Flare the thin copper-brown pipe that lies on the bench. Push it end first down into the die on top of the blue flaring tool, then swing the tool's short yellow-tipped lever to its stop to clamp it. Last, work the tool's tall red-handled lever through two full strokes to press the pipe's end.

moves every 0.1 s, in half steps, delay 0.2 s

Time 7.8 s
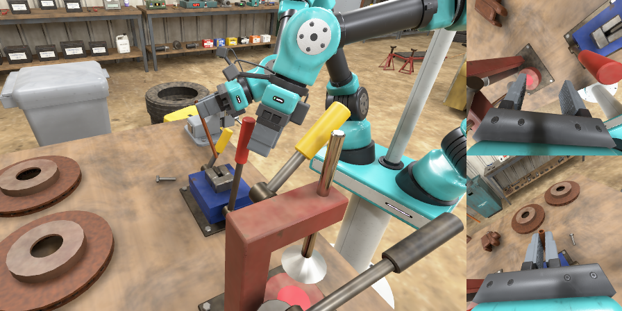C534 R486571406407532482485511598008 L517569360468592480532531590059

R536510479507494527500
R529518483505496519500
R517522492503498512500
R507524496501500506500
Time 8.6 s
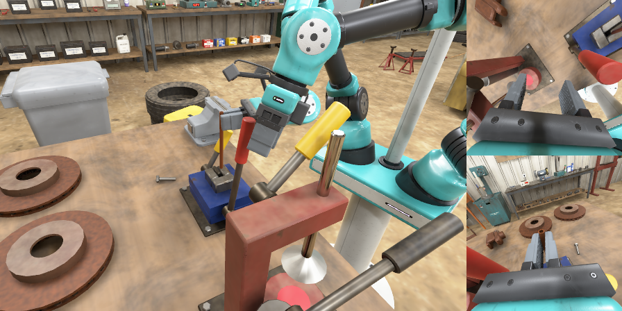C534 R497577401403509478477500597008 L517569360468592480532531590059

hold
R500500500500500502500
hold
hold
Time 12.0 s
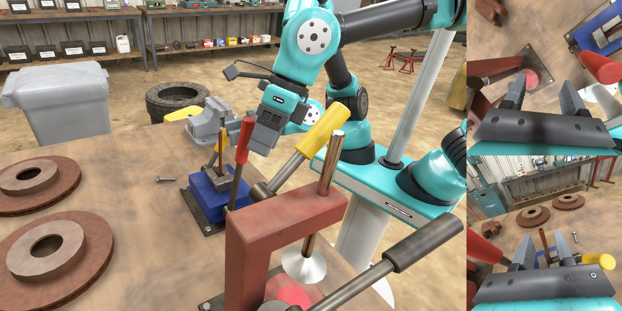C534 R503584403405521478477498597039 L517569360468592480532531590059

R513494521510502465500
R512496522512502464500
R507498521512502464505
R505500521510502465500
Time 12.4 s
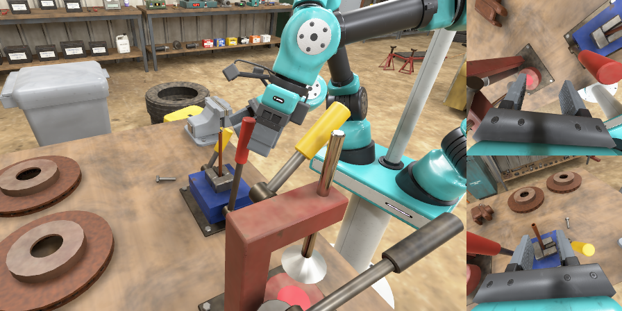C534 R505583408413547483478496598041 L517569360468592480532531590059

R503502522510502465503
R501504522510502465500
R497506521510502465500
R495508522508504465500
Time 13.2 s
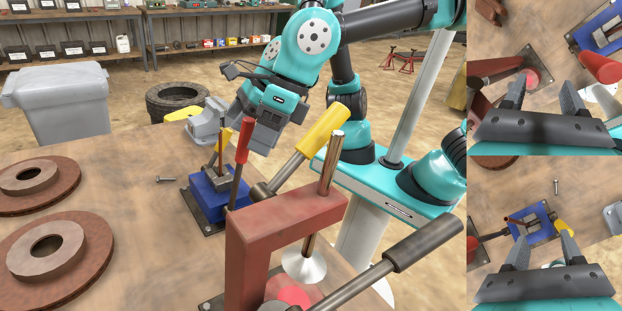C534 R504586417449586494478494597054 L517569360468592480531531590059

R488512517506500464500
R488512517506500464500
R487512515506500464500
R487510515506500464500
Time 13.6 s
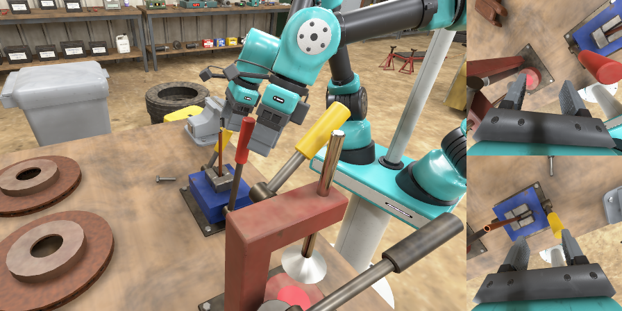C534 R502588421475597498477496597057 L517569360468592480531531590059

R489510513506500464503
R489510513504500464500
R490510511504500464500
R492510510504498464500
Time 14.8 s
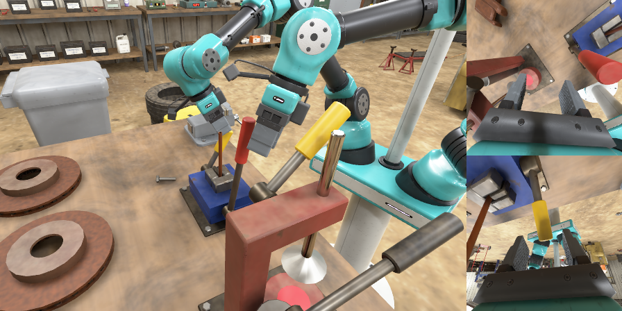C534 R498595427554584507475508596060 L517569360468592480531531590059

R513528501504496472495
R515534501502498481500
R516538500501498487495
R514536499
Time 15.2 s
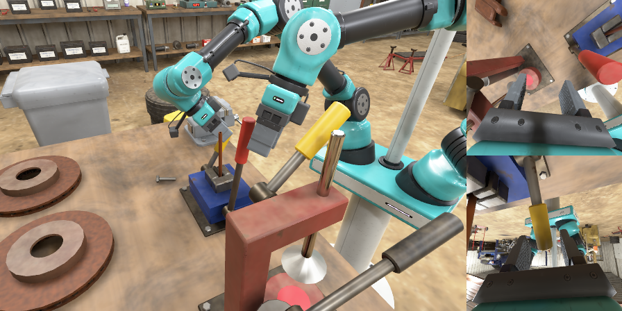C534 R501601428569571509474513596053 L517569360468592480531531590059

R512532499
R506518501
hold
hold
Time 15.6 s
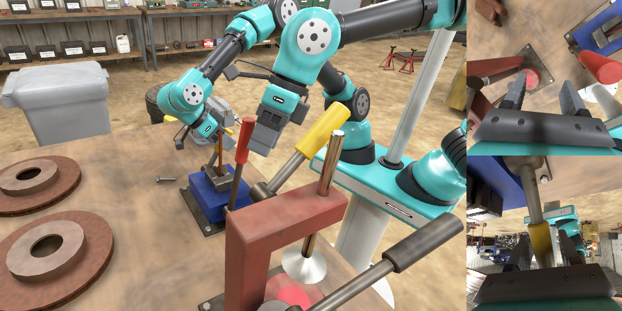C534 R503607428571569510474513596048 L517569360468592480532531590059

R500500500500500500460
R500500500500500500460
R500500500500500500460
R500500500500500500462
hold
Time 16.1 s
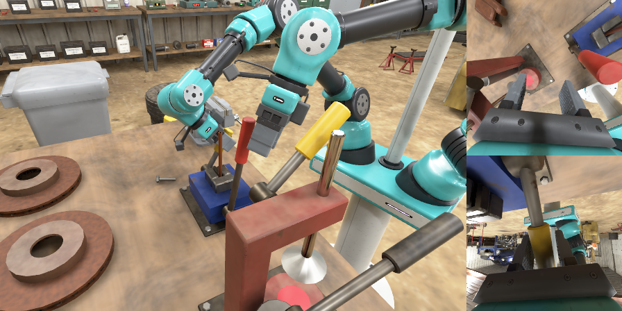C534 R503607428571569510474513596030 L517569360468592480532531590059

hold
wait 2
R505506505494500508500
R510512508489500515500
R515518509487500522500
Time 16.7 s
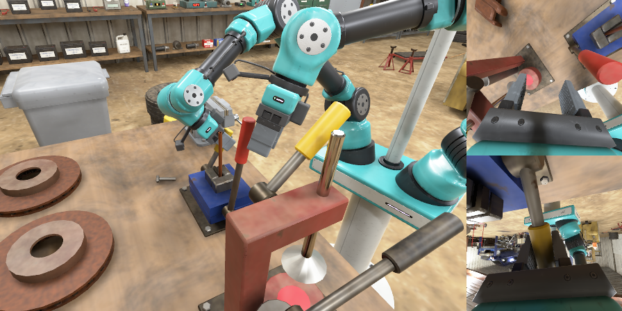C534 R503608427571570510474512596027 L517569360468592480532531590059

R515522511484500527500
R517526510482500529500
R515528511481500531500
R513528511481500531500
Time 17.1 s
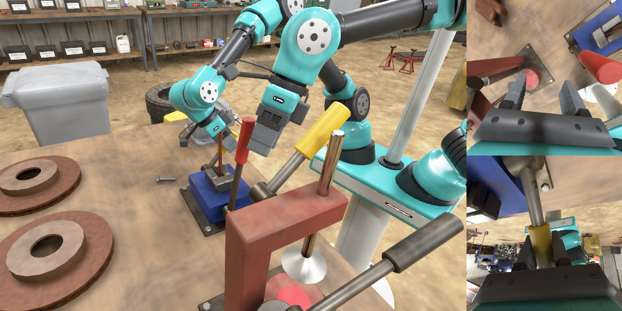C534 R506612429557582503472517594027 L517569360468592480532531590059

R513528509482498529500
R510530508482498529500
R508532508482498529500
R506532507482498529500
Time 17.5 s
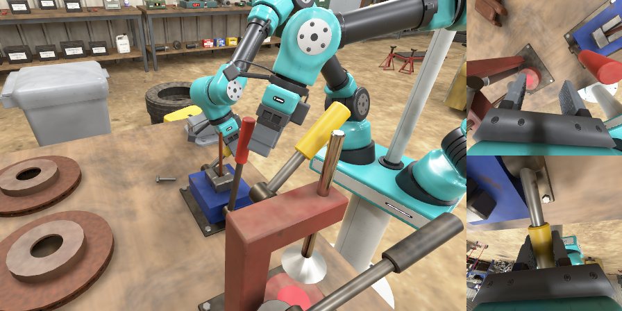C534 R509618431537593492467521592028 L517569360468592480532531590059

R503532505482498529500
R503534505483498531500
R501532504482498529500
R499526504487498522500
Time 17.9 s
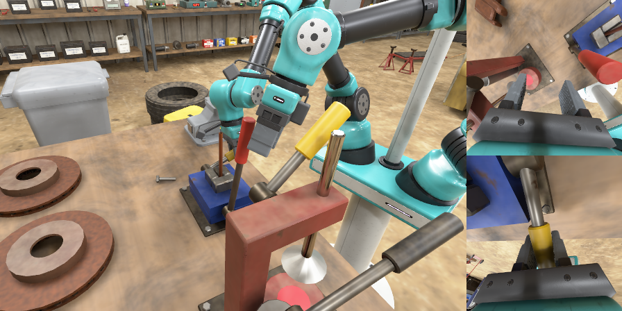C534 R511625431514597480462524589028 L517569360468592480532531590059

R499518502489498515500
R500510502494498508500
R501510504
hold
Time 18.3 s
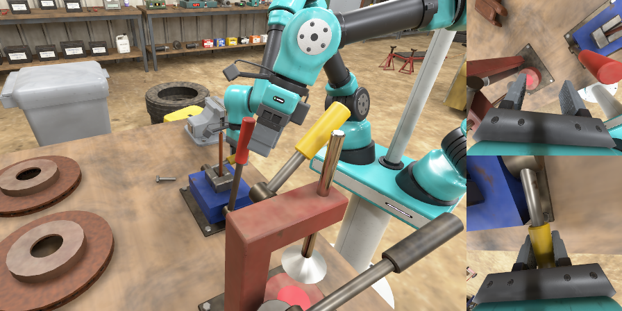C534 R511629431500596472459526588028 L517569360468592480532531590059

hold
R501506504501496498500 L501498504497504495500
R501502504503496495524 L502496510493508489500
R501500504502496493500 L505494513492512483500
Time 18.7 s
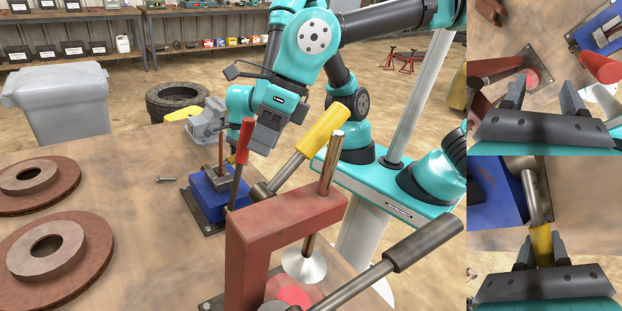C534 R511629431499596472459525588028 L517569360468593480532531590059

R501498504499496496526 L508492515489514480500
R499486502 L508490517487516479500
R496468507500500500512 L508486523486520477500
R491452513 L506486525488520474500
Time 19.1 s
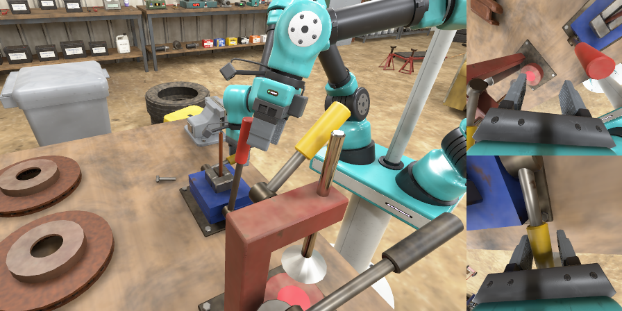C534 R511628432502596473458526587052 L519567363478594475545532583059

R489440521 L505484530488518476500
R492432535 L500482535486518477500
R493428549 L493482541486518475500
R496432559 L484488545486520475500
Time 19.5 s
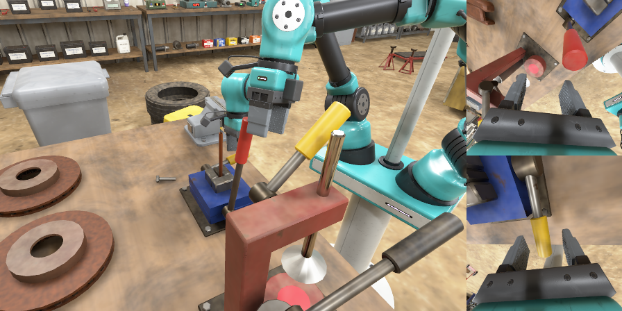C534 R509617436502596473458525587060 L520564369491594468562530572059

R498438560 L480490544486520477500
R499450554 L476504539486518477500
R500462541 L476518528486518477497
R499480523 L481532515488516478497
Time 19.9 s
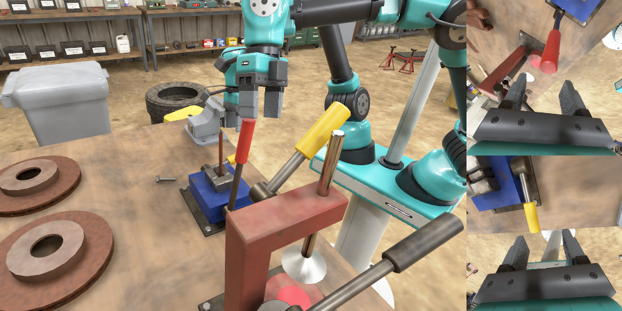C534 R508602448502596473458525587060 L517561379503591459577524559059

L486542501492512483493
L491548490493508489500
R500500500 L496548484494506493496
L501540485
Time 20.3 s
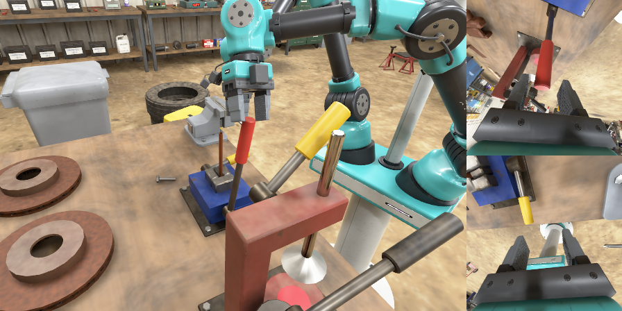C534 R508599453502596473458526587060 L513569381511587451586517549052

L502530489
L501516494
hold
hold
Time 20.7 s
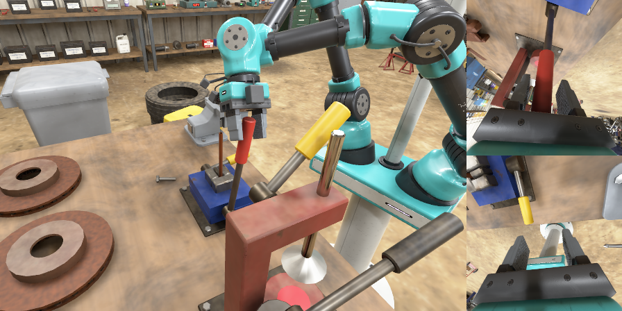C534 R508599453502596473458525587060 L513576378512585449587516547048

L500500500500500500460
L500500500500500500460
L500500500500500500460
L500500500500500500466
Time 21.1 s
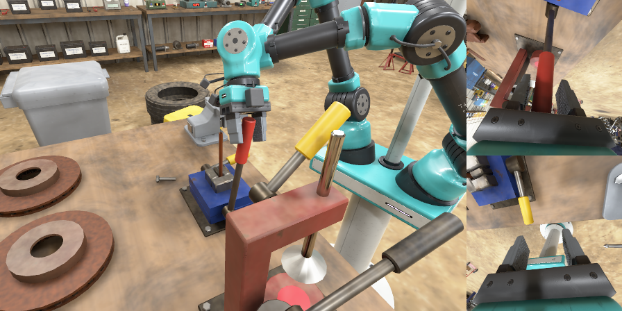C534 R508599453502596473458525587060 L513577378511585449587516547038

hold
hold
hold
hold
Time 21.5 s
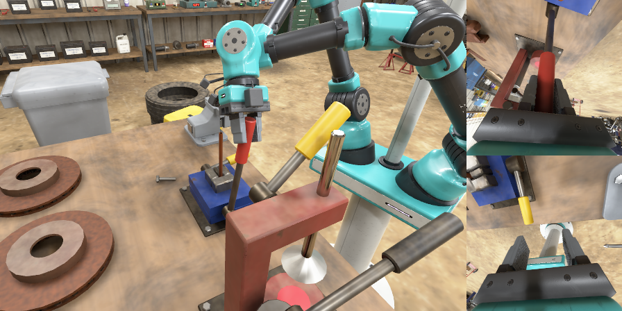C534 R508599453502596473458525587060 L512577378512585449587516546026

L517504510496500509500
L533508519490500519500
L545514526486500526500
L555520532485500530500
L558526533482500535500
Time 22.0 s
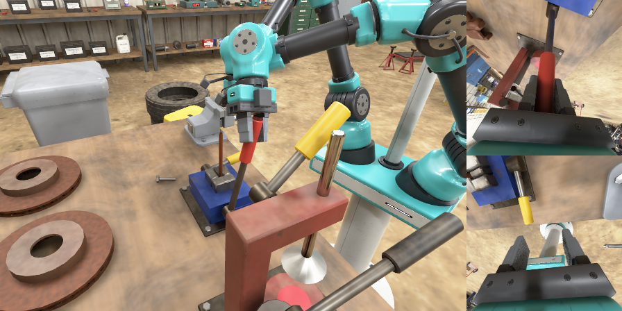C534 R508599453502596473458525587060 L518578381502583444585528545026

L558530533482500535500
L556536534482500535500
L556540534482500535500
L551544531482500535500
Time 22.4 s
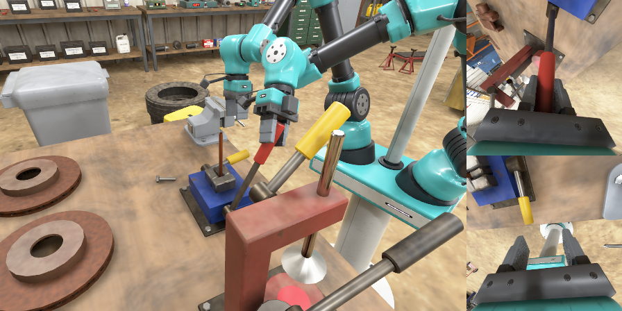C534 R508599453502596473458525587060 L530584387482573434575554539026

L551550531482500535500
L548556529482500535500
L544558528482498535500
L541562525482498535500
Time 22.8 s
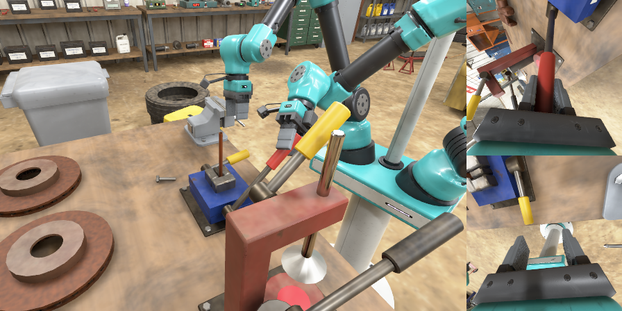C534 R508599453502596473458525587060 L539593392466557425558575531026

L537564524481500533500
L530558522484500529500
L521546518489500523500
L514530513493500514500
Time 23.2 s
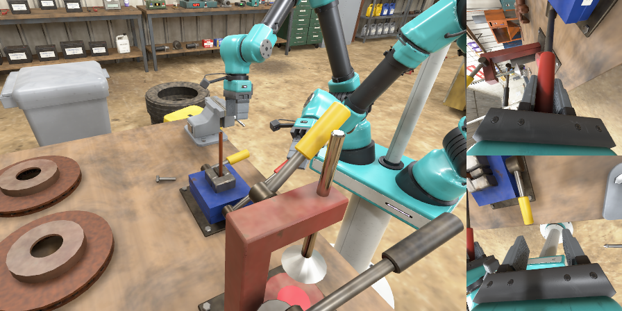C534 R508599453502596473458525587060 L546604395455539420540589521026

hold
hold
hold
hold
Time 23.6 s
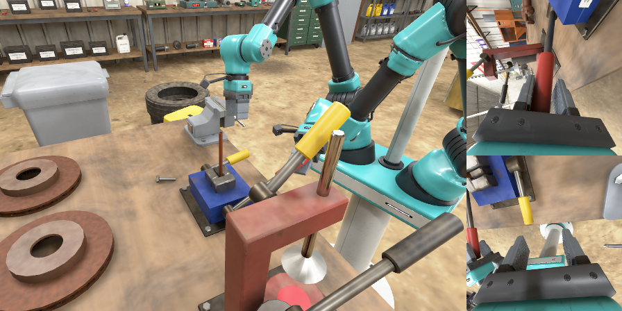C534 R508599453502596473458525587060 L547606396453536419536591520034

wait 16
L501502506501500496500
L494484501505500486500
L485468496509498479500
L477458491514498472500
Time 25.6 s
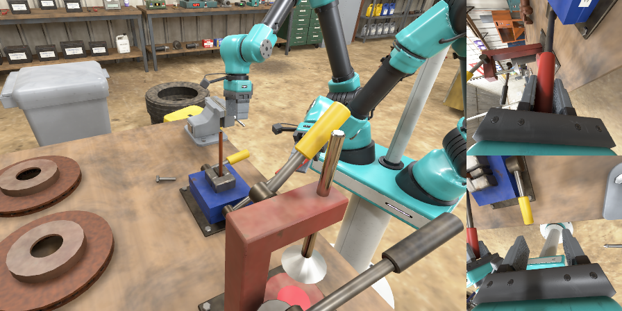C534 R508599453502596473458525587060 L545603395456541420542588522026

L470454487515498470500
L468456485515500470500
L465460484514500472500
L463462482514498472500
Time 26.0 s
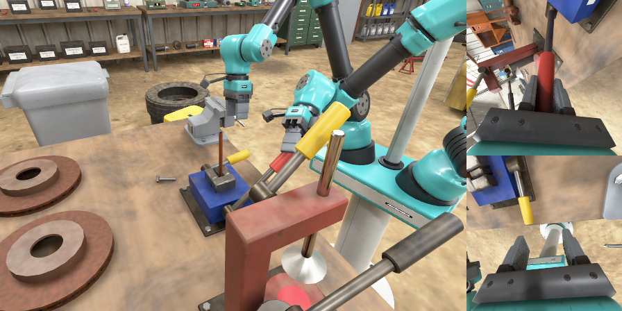C534 R508599453502596473458525587060 L538591391469561427562572533026

L458466479515498470500
L455468478515498470500
L453472476515500470500
L450474473515500470500
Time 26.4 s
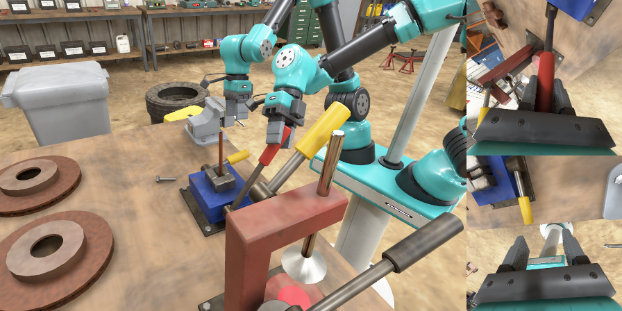C534 R508599453502596473458525587060 L528583386485575436577550541026

L450480473515498470500
L450484473515498470500
L457490477513500476500
L471496482508500484500
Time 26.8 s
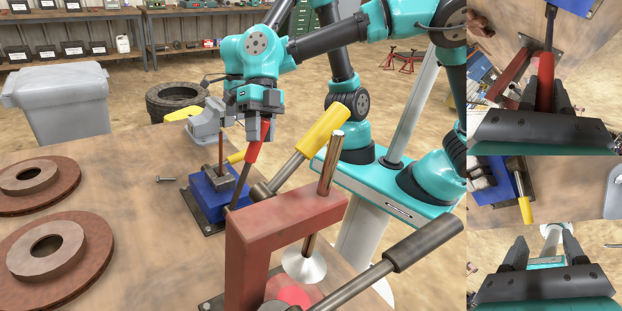C534 R508599453502596473458525587060 L516577380505584446586524546026

L485500491504500491500
L500502498
L514506505495498505500
L530510515489498515500
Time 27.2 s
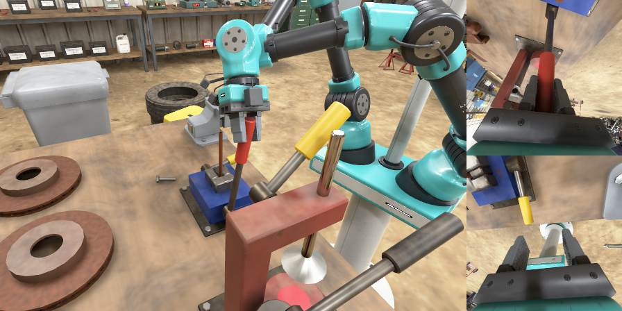C534 R508599453502596473458525587060 L512576378511586450587515546025

L547516524485498524500
L557522529483500531500
L559528533482500535500
L559532533482500535500
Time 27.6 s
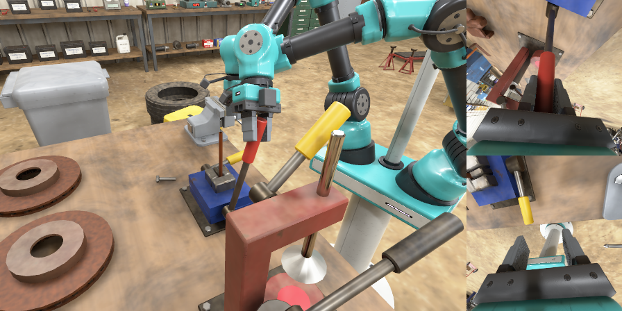C534 R508599453502596473458525587060 L521579382498581442583534544026

L557538531482500535500
L555542532482500535500
L553548530482500535500
L550552529482500535500
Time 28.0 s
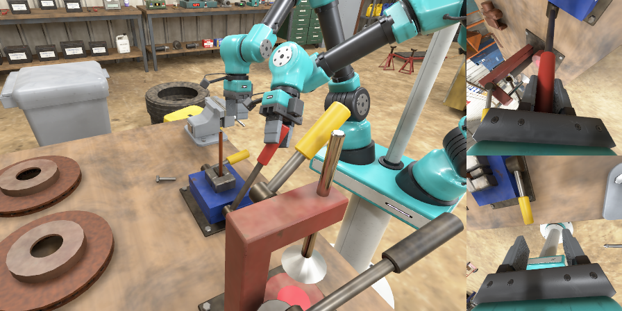C534 R508599453502596473458525587060 L532586388478570431571559538026

L548556527482500535500
L544560526482500535500
L541564525482500535500
L536566522482500535500
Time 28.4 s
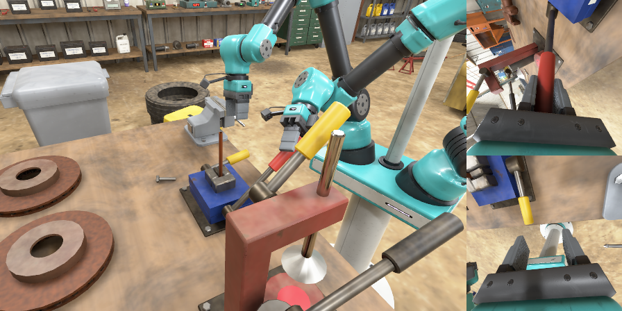C534 R508599453502596473458525587060 L541596393463553423554579528026

L529560520485500530500
L520546514489500521500
L513530511493500514500
hold
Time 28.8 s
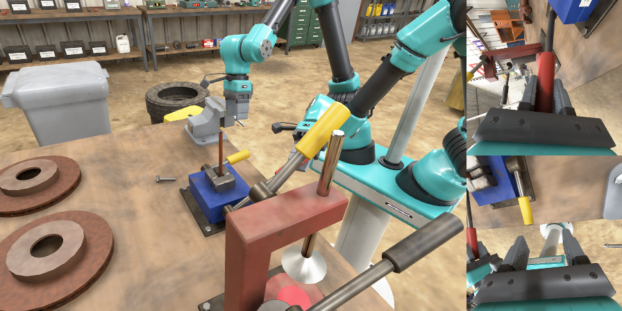C534 R508599453502596473458525587060 L546605396454536419537591519028

hold
hold
hold
hold
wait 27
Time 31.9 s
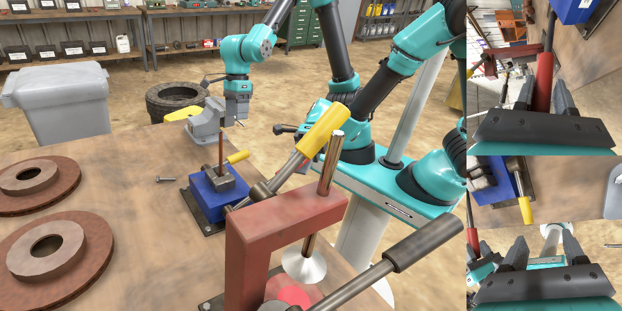C534 R508599453502596473458525587060 L547605396453536419536591519034

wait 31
L503502503501498496500
L494486499507498486500
L484470494511498477500
L475458490514498472500
L470456485516498471500
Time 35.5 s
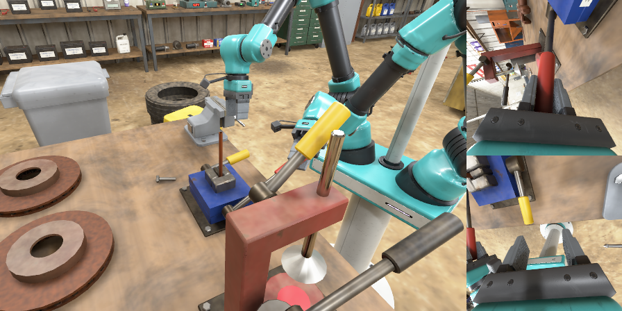C534 R508599453502596473458525587060 L544600395458546421547585525026

L467458483516500471500
L463460482516500471500
L462464480516500471500
L457468477514500472500
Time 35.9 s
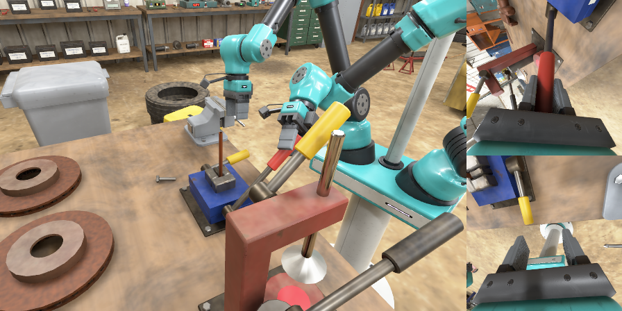C534 R508599453502596473458525587060 L536589390473565429566566535026

L455468476515498470500
L452472473515498470500
L452476473515500470500
L447480470515498468500
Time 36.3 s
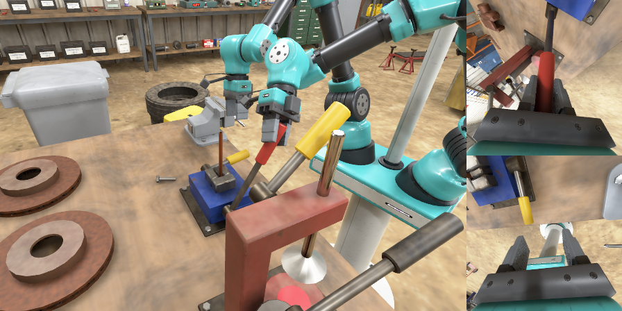C534 R508599453502596473458525587060 L525581385490578438580544542026

L450486471515498470500
L459492475513500476500
L471496482510500481500
L485500489
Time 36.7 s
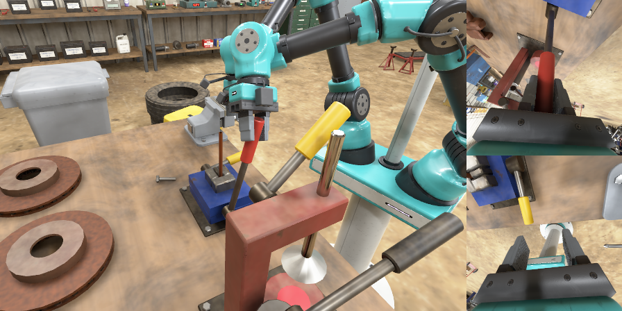C534 R508599453502596473458525587060 L514576379508585448587519546026

hold
hold
hold
L499504496500498498524
hold
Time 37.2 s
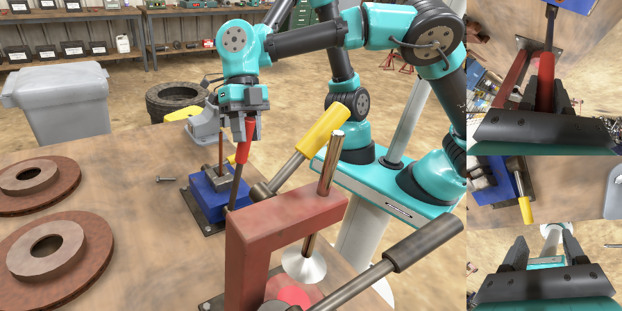C534 R508599453502596473458525587060 L512576378511586450587515546026

hold
hold
hold
hold
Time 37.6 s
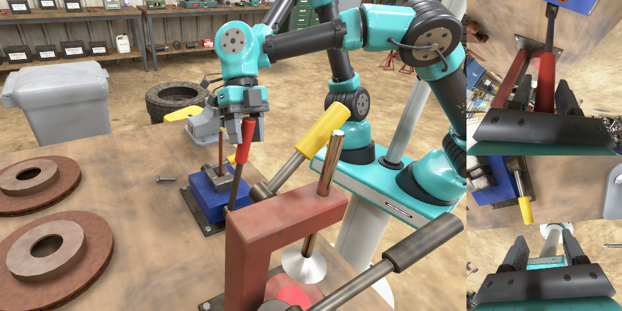C534 R508599453502596473458525587060 L512577378512585450587515547050

L501492504500500500504
L500480508
L503466514500500500505
L509454518
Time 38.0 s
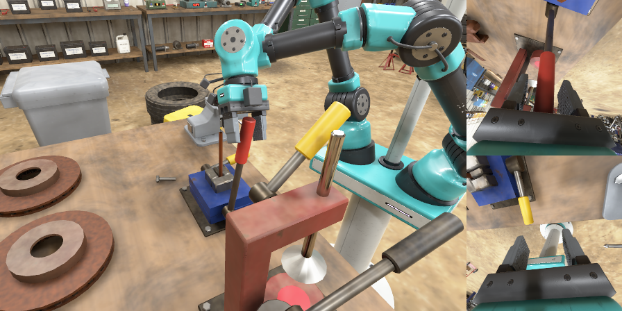C534 R508599453502596473458525587060 L512575379513585450587515547054

L516444523500500500505
L523438525
L529436528500500500504
L531438527
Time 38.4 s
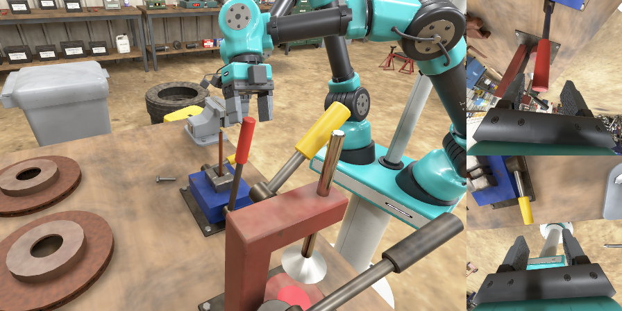C534 R508599453502596473458525587060 L515563383513585450587515547064

L530450522
L525460519
L517472512
L507488504
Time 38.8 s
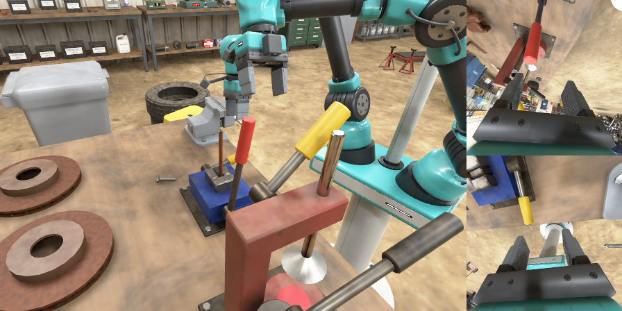C534 R508599453502596473458525587060 L522552388512585450587515547068

L502498501500500500503
hold
L500500500
hold
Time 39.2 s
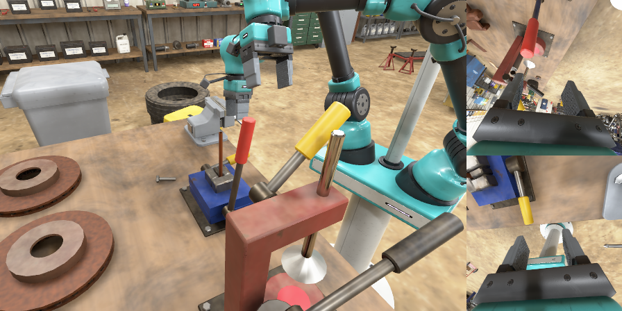C534 R508599453502596473458525587060 L523550389512585450587515547071

hold
hold
hold
hold
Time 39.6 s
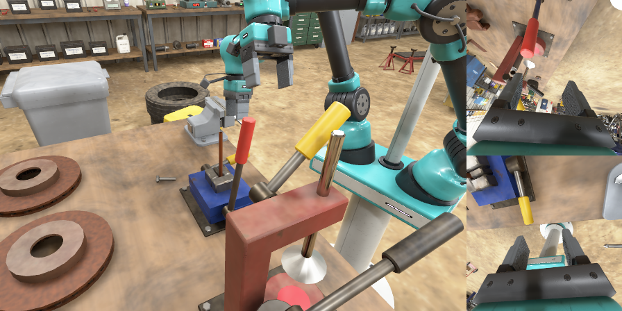C534 R508599453502596473458525587060 L523550389512585450587515547071

hold
hold
hold
hold
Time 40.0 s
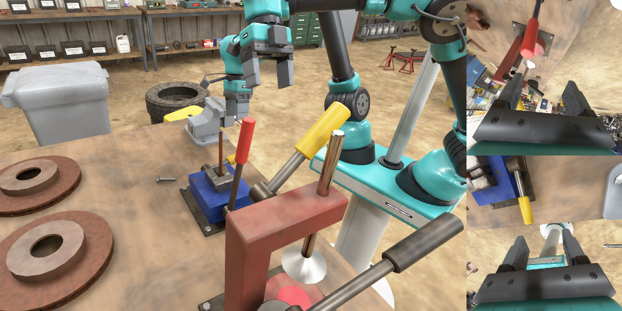C534 R508599453502596473458525587060 L523550389512585450587515547071

done
